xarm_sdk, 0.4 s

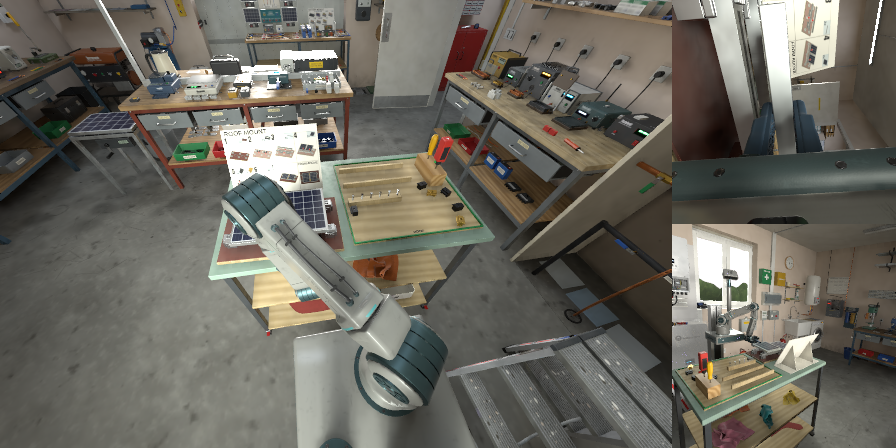R 527 161 96, 100 -4 -1, 1 1 100, 17. Base. Camera 0 138 739, 64 -11 -76, -17 -99 0
arm.set_servo_cartesian([527.1, 160.6, 95.7, 90.7, 0.6, 88.0])
arm.set_gripper_position(129)
base.move(0.0, 0.0, 0.0)

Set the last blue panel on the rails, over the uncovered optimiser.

arm.set_servo_cartesian([526.2, 164.2, 90.6, 89.7, 0.2, 87.9])
arm.set_gripper_position(1)
base.move(0.2, 0.0, 0.0)
